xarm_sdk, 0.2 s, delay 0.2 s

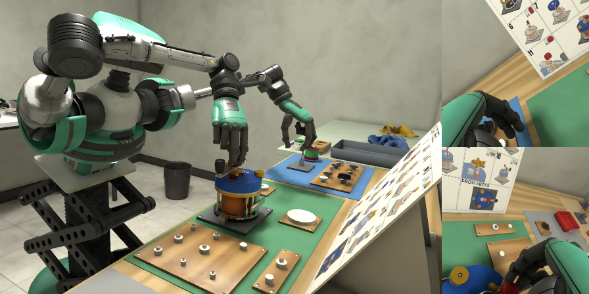R 589 -59 148, -1 1 -100, 67 -74 -1, 16, tips 14 31 124, 24 62 124, 6 62 124, -10 40 58, -21 40 53. L 636 235 132, 0 0 -100, -100 -9 0, 29, tips 15 -24 124, 24 -69 125, 6 -69 125, -10 -40 66, -22 -40 59. Base. Camera 923 -683 356, -49 83 -25, 85 52 5
right.set_servo_cartesian([589.1, -58.9, 148.3, -179.4, 0.1, 42.3])
right.set_gripper_position(145)
right.move_thumb(14.4, 30.6, 123.5)
right.move_index(23.8, 62.1, 124.4)
right.move_middle(5.6, 61.9, 124.3)
right.move_ring(-9.8, 40.3, 58.5)
right.move_little(-21.3, 39.6, 53.1)
left.set_servo_cartesian([636.3, 235.3, 131.9, -179.9, 0.0, -85.0])
left.set_gripper_position(259)
left.move_thumb(14.9, -24.5, 124.2)
left.move_index(23.7, -68.7, 125.0)
left.move_middle(6.5, -68.6, 125.0)
left.move_ring(-10.1, -40.1, 66.3)
left.move_little(-21.8, -39.5, 59.2)
base.move(0.0, 0.0, 0.0)

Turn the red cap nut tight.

right.set_servo_cartesian([590.7, -59.7, 147.9, -179.6, 0.2, 58.5])
right.set_gripper_position(178)
right.move_thumb(14.3, 29.4, 123.5)
right.move_index(24.1, 65.0, 124.4)
right.move_middle(6.1, 64.8, 124.7)
right.move_ring(-9.8, 39.9, 60.2)
right.move_little(-20.8, 39.2, 53.6)
left.set_servo_cartesian([636.7, 234.8, 131.5, -179.9, 0.0, -85.0])
left.set_gripper_position(260)
left.move_thumb(15.1, -23.9, 124.9)
left.move_index(23.7, -68.8, 124.9)
left.move_middle(6.0, -69.1, 125.9)
left.move_ring(-10.2, -40.2, 66.4)
left.move_little(-21.2, -39.5, 58.4)
base.move(0.0, -0.1, 0.0)
